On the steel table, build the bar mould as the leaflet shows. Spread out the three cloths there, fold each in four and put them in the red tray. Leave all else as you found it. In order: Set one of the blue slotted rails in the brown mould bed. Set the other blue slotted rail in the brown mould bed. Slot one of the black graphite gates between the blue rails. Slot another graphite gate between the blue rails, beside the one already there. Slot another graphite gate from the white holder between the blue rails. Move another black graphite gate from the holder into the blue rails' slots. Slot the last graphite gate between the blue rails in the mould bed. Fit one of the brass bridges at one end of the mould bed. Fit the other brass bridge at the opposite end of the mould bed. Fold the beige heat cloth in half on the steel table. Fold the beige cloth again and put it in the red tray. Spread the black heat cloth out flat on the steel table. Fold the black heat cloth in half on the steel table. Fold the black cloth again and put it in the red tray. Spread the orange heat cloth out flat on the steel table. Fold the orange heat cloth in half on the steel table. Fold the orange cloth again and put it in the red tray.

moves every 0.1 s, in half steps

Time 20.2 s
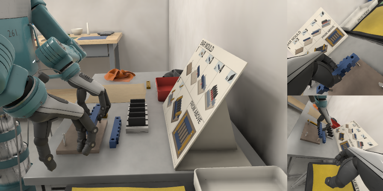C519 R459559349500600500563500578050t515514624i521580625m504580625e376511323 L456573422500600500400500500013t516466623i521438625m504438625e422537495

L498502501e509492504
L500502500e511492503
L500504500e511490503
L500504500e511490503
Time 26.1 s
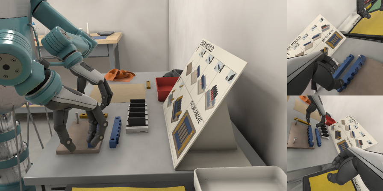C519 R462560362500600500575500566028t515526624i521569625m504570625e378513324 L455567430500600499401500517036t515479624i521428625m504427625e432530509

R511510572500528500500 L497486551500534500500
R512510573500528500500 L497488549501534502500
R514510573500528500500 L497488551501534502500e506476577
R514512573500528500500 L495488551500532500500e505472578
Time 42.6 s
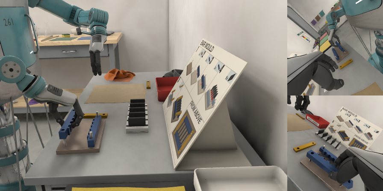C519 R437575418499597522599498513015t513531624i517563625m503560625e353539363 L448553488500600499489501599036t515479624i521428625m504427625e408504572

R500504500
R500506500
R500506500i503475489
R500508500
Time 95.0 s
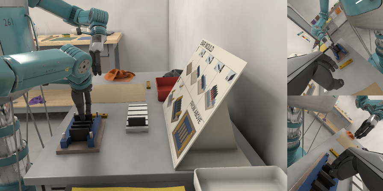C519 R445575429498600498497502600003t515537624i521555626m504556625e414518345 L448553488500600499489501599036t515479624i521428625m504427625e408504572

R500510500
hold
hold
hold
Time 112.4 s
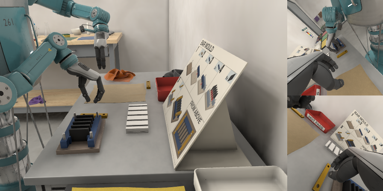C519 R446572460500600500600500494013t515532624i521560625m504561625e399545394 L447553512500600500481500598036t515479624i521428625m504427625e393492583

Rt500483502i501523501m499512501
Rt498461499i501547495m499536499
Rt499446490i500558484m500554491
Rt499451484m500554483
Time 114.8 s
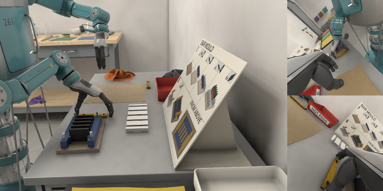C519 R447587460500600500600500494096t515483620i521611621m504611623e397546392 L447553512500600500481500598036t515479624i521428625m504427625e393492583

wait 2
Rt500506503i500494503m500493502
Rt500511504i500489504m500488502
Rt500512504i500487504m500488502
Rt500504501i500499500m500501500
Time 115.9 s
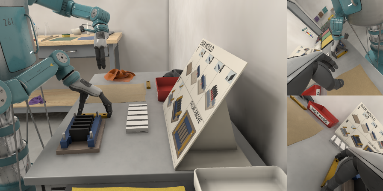C519 R447587460500600500600500494096t514491624i521604625m504605625e397546392 L447553512500600500481500598036t515479624i521428625m504427625e393492583

hold
hold
Rt502520504m500493500
hold
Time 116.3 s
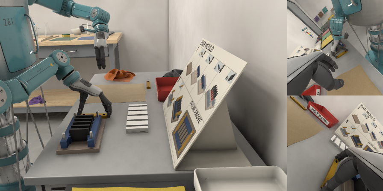C519 R447587460500600500600500494096t514491624i521603625m504603626e397546392 L447553512500600500481500598036t515479624i521428625m504427625e393492583

hold
hold
hold
R498502501
R498498501
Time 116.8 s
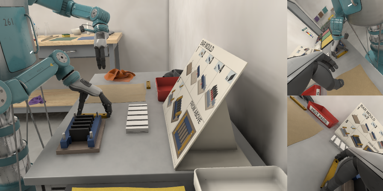C519 R447586460500600500600500494096t515490624i521603625m504603625e397546392 L447553512500600500481500598036t515479624i521428625m504427625e393492583

R500494500
R500488500
R500480500t500521504i500488503
R500476500t500518503
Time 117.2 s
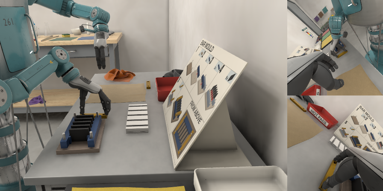C519 R446583460500600500600500494072t516507627i521591628m504597626e397545392 L447553512500600500481500598036t515479624i521428625m504427625e393492583

R500472500t500508500i500496500m500498500
R500464500t500505500i500497500m500498500
R500460500t499484497i500512497m500501500e514496505
R500474500t499485497i501509497
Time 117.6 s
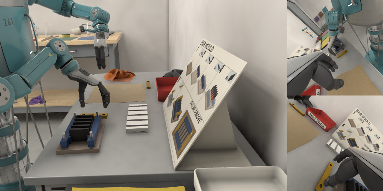C519 R446577460500600500600500494068t515510627i521591628m504596626e398545393 L447553512500600500481500598036t515479624i521428625m504427625e393492583

Rt500492499i500506499m500499500
R500500500t500494499i500504499m500500499
Rt500492499i500505500m500506500
R500504500t500487497i500509497m500513499
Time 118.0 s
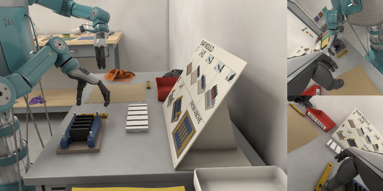C519 R446576460500600500600500494092t515494625i521602625m504600626e399545393 L447553512500600500481500598036t515479624i521428625m504427625e393492583

R500506500t500488496i500509496m500512498
R499512498
R499514498499500498500
R500516500
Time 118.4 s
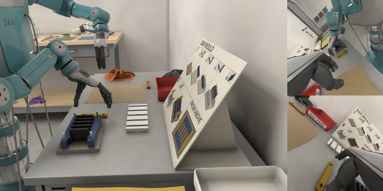C519 R446578460501600500600499494096t515485621i521605624m504609623e398545393 L447553512500600500481500598036t515479624i521428625m504427625e393492583

R500516500499498498500
R499516498
R499514498
R500512500501500498500
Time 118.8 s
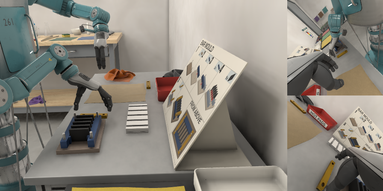C519 R446581460502600500600498495096t515484621i521605624m504609623e398545392 L447553512500600500481500598036t515479624i521428625m504427625e393492583

hold
R500502500
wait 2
R500502500t500499499i500507496m500502499
R500504500
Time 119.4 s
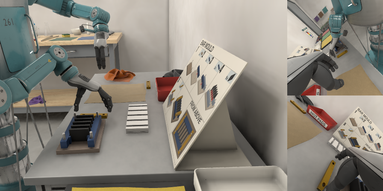C519 R446582460502600500600498495096t515484621i521606624m504610623e397545392 L447553512500600500481500598036t515479624i521428625m504427625e393492583

R500506500
R500508500
R500512500
R500512500498500501500i501504498
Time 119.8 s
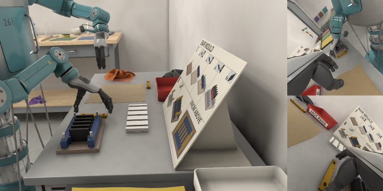C519 R447584460502600500600498495096t515483620i521608623m504611622e397546392 L447553512500600500481500598036t515479624i521428625m504427625e393492583

R500512500
R501512502
R500512500
R500508500
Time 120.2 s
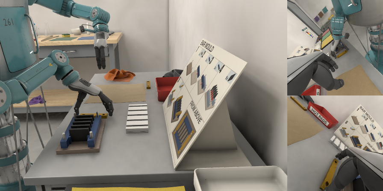C519 R447586460502600499600498495096t515483620i521608623m504611622e396546392 L447553512500600500481500598036t515479624i521428625m504427625e393492583

R500506500
R500506500
hold
R500504500
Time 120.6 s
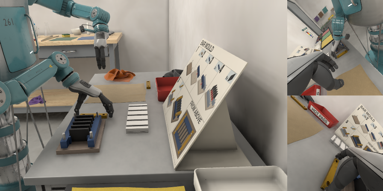C519 R447588460502600499600498495096t515483620i521608623m504611622e396546392 L447553512500600500481500598036t515479624i521428625m504427625e393492583

R500504500
R500504500
hold
hold
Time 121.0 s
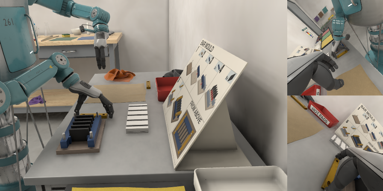C519 R447588460502600499600498495096t515483620i521608623m504611622e396546392 L447553512500600500481500598036t515479624i521428625m504427625e393492583

hold
Rt500505503i500493502m500495503
Rt500510504m500489503
Rt500511503i500496501m500488502
R498502501501500502500t501504501i500499501m501500500
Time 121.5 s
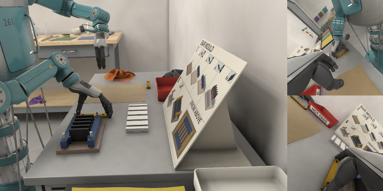C519 R447588460503600499600497495096t515486622i521602625m504604625e396546392 L447553512500600500481500598036t515479624i521428625m504427625e393492583

R498504501t501507501i500496501m500504499
Rt501507502i500493502m500503500
Rt500509503i500492502m500499501
Rt500509503i500491502m500497501
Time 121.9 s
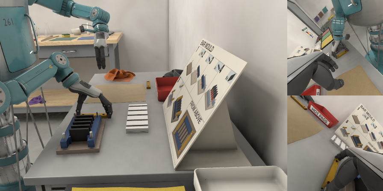C519 R447588460502600500600498495096t515487622i521602625m504606625e396546392 L447553512500600500481500598036t515479624i521428625m504427625e393492583

Rt500511503i499490502m500497501
Rt501513503
Rt501514503i499490502m500496501
Ri500488502
Rt501515504i500487503
hold
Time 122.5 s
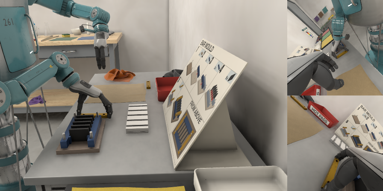C519 R447588460502600500600498495096t514488623i522602625m504605625e396546392 L447553512500600500481500598036t515479624i521428625m504427625e393492583

Rt501517504i499486503m500495501
Rt502518504i499484503
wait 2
R498504499
R498502499
R498500499
R500496500
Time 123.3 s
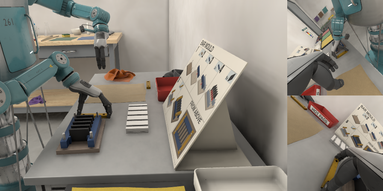C519 R447587460501600500600499495096t515489623i522602625m504603625e396546392 L447553512500600500481500598036t515479624i521428625m504427625e393492583

R500490500
R500486500
R500484500
R500486500
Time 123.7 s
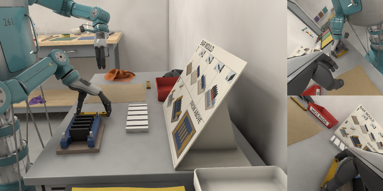C519 R446586460501600500600499495096t515489623i522602625m504603626e396546392 L447553512500600500481500598036t515479624i521428625m504427625e393492583

R501486502
R502488501
R502490499e508498500
R500494500t500518504i498483503e508498498
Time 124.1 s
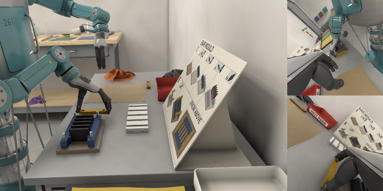C519 R447583460502600500600498495096t515489623i522602625m504603626e397545392 L447553512500600500481500598036t515479624i521428625m504427625e393492583

hold
hold
hold
Rt501520504i500485502m501495501
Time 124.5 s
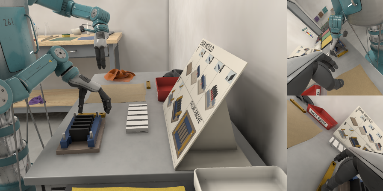C519 R447583460502600500600498495078t515501626i520589628m504601626e397545392 L447553512500600500481500598036t515479624i521428625m504427625e393492583

Rt500510501i501496499m501495500
Rt500487497i501514497m500501499
Rt500486497i501513498m500502499
Rt500488497i500511498m500502499
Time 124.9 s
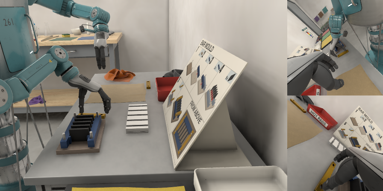C519 R447583460502600500600498495078t515502626i521592627m504598626e397545392 L447553512500600500481500598036t515479624i521428625m504427625e393492583

R500500500t500496499i500502499m500499500
R500496500500498500500t500504500i500494500m500493500
R500492500500494500500t500510500i500488500m500488500
R500484500501486502500t500511500i500488500m500488500
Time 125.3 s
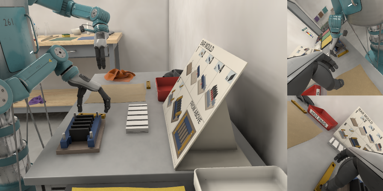C519 R447582460502600500600498497077t515500625i521592626m504593625e398545391 L447553512500600500481500598036t515479624i521428625m504427625e393492583

R500476500501478502500t500510500i500489500m500488500
R500472500501474502500t500510500i500488500m500488500
R500474500501470502500t500510500i500488500m500488500
R498480499500466500500t500509500i500495500m500490500
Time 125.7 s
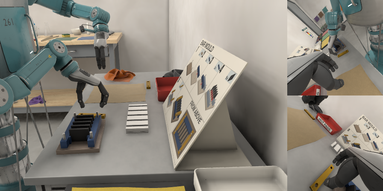C519 R446577460500600500599500515049t515512625i521576626m504578625e401544387 L447553512500600500481500598036t515479624i521428625m504427625e393492583

R496486499500464500500t500509500i500495500m500495500
R496490499500464500500t500500499m499500500
R496490501500464500500t500505499i500492499m500498500
R496490501500464500500t500503500i500499500m500498500e527482470
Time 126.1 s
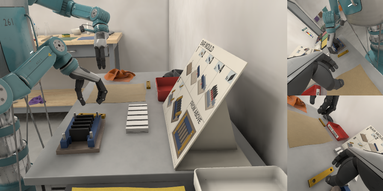C519 R446574460500600500593500538039t515518624i521572626m504573625e405542380 L447553512500600500481500598036t515479624i521428625m504427625e393492583

R496490499501464502500t500504500i500498500m500498500
R498492499501466502500t500499500i500502500
R498494499500466500500t500501500
R498496501500464500500i500502500
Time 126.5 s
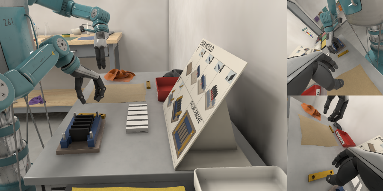C519 R445572460500600500578500563035t515521624i521570625m504571625e410538374 L447553512500600500481500598036t515479624i521428625m504427625e393492583

R500500500500464500500
R499504498500464500500
R499504498500464500500
R499504498501466502500
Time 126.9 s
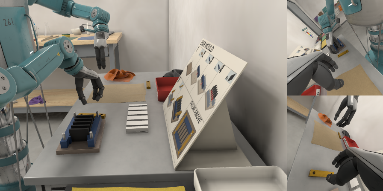C519 R445573460501600500558500581034t516522624i521571625m504571625e414534369 L447553512500600500481500598036t515479624i521428625m504427625e393492583

R500506500501466502500
R502506499500464500500
R502506499500464500500
R500506500500466500500
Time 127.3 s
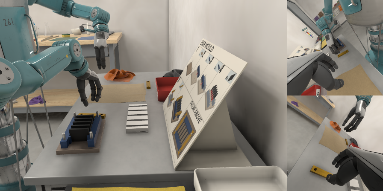C519 R445574459500600500536500593034t516522624i521571625m504571625e419529367 L447553512500600500481500598036t515479624i521428625m504427625e393492583

R499506498500468500500
R499512498500472500500
R502516499500478500500
R500520500501486502500
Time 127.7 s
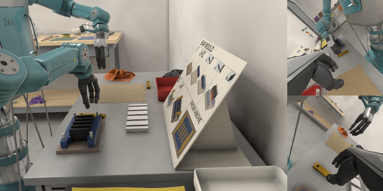C519 R445576459501600500516500599034t516522624i521571625m504571625e423526366 L447553512500600500481500598036t515479624i521428625m504427625e393492583

R500522500501492502500
R500520500
R498514501
R498508501
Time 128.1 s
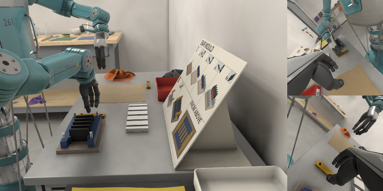C519 R445580459500600500512500599034t516522624i521571625m504571625e423526367 L447553512500600500481500598036t515479624i521428625m504427625e393492583

hold
R500500500
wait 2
R500504500
R500508500
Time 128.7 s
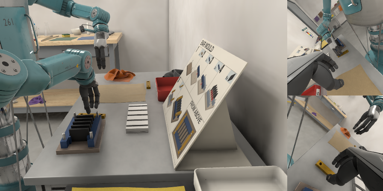C519 R445581459500600500512500599034t516522624i521571625m504571625e423526367 L447553512500600500481500598036t515479624i521428625m504427625e393492583

R501512502499502498500
R501516502
R499518502
R499516502
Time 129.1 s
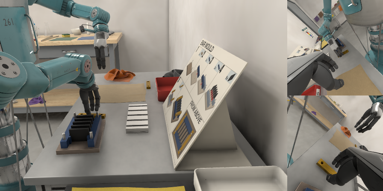C519 R445584460501600500513500599034t516522624i521571625m504571625e422528368 L447553512500600500481500598036t515479624i521428625m504427625e393492583

R498512501
R500510500
R502510499
R502508499
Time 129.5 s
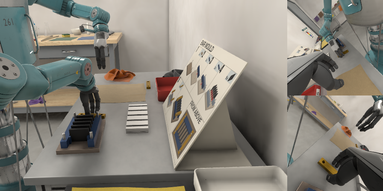C519 R445586460500600500513500599034t516522624i521571625m504571625e421528368 L447553512500600500481500598036t515479624i521428625m504427625e393492583

R500506500
R500506500
hold
hold
R500500500t500503500i500498500m500497500
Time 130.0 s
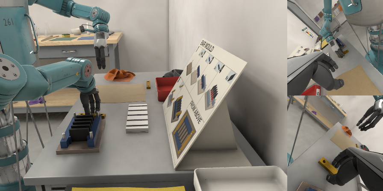C519 R445587460501600500513500599034t516522624i521571625m504571625e421529368 L447553512500600500481500598036t515479624i521428625m504427625e393492583

Rt500508500i500492500m500492500
Rt500512500i500488500m500488500
Rt499511500i500488500m500489500
Rt500507498i500496499m500498499
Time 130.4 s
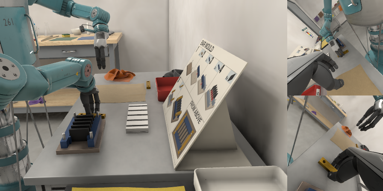C519 R444587460501600500513500599016t515530625i521562626m504562626e421529368 L447553512500600500481500598036t515479624i521428625m504427625e393492583

Rt501514495i500493497m501497498
Rt502520492i499490495m501495496
Ri499489496
Rt501519494i499487496m500492497
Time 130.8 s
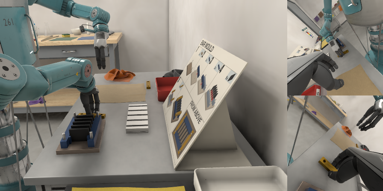C519 R444587460500600500513500599014t516533624i521562625m504563625e421529368 L447553512500600500481500598036t515479624i521428625m504427625e393492583

Rt501518494
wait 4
R500498500
R500496500
R500490500
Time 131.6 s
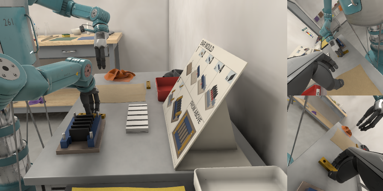C519 R444587460500600500513500599014t516532624i520562625m504562625e421529368 L447553512500600500481500598036t515479624i521428625m504427625e393492583

R500484500e509492495
R500478500e509490495
R500474500e507490496
R501466502e507490496
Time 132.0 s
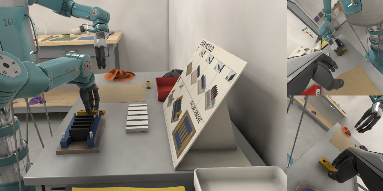C519 R445584460501600500513500599014t516532624i520562625m504562625e422527367 L447553512500600500481500598036t515479624i521428625m504427625e393492583

R501462502e511490495
R500458500
R499456498
R500458494
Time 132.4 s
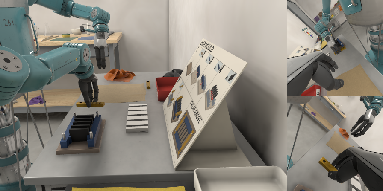C519 R445575460501600500513500599014t516532624i520562625m504562625e425525366 L447553512500600500481500598036t515479624i521428625m504427625e393493583

R500464485502498499500
R500472469504496501500
R502482454504496501500
R503490443506494500500
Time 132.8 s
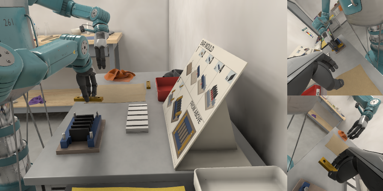C519 R445569454501600502511498599014t516532624i520562625m504562625e424521360 L447553512500600500481500598036t515479624i521428625m504427625e393492583

R504496437506492498500
R504498432506492498500
R502498431508492500500
R504498431508492500500
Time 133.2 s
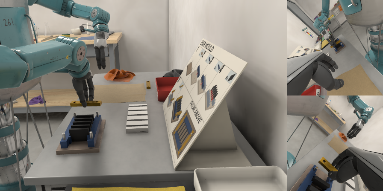C519 R445568442501600506506494600014t516532624i520562625m504562625e418516347 L447553512500600500481500598036t515479624i521428625m504427625e393492583

R504498431506492500500
R504498431506492500500
R502498431506492500500
R502498431506492498500
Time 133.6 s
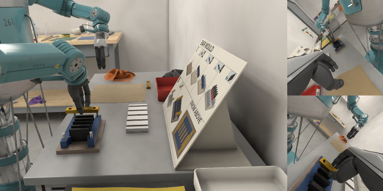C519 R446568426501599513500487599014t516532624i520562625m504562625e412509336 L447553512500600500481500598036t515479624i521428625m504427625e393492583

R504498432506492498500
R503500437506492500500
R503502441506494500500
R501504452504496499500
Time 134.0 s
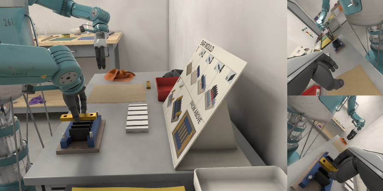C519 R447567412501598518494482598014t516532624i520562625m504562625e405504330 L447553512500600500481500598036t515479624i521428625m504427625e393492583

R500510463502496499500
R501512475
R501514481
R500512485
